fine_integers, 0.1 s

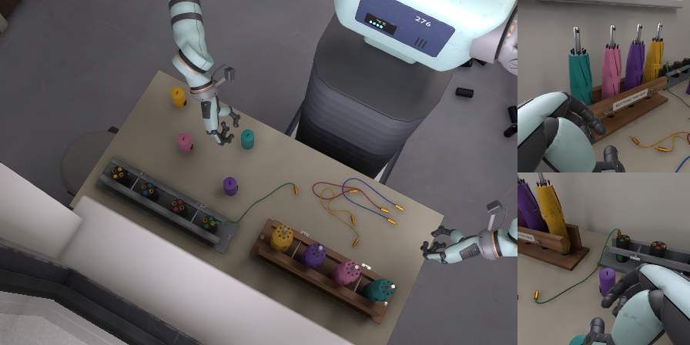R 369 -231 120, -23 67 -71, 97 10 -22, 7, tips 14 25 90, 15 54 91, 5 37 62. L 390 268 141, -18 -68 -71, -97 26 0, 8, tips 15 -25 90, 15 -54 91, 5 -36 62. Base. Camera 754 12 1312, -26 -12 -96, -48 88 2
36906,-23121,11953,-16915,-17149,-4438,727,1440,2533,9023,1465,5373,9139,540,3667,6243,39026,26823,14084,14915,-19431,6207,817,1466,-2459,9044,1458,-5435,9137,486,-3638,6168,0,0,0

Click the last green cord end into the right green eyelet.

36508,-21392,11033,-17484,-16285,-3463,761,1443,2524,9025,1404,5377,9142,464,3666,6225,39044,26845,14075,14920,-19437,6199,858,1472,-2465,9045,1448,-5411,9123,478,-3653,6196,1,13,1
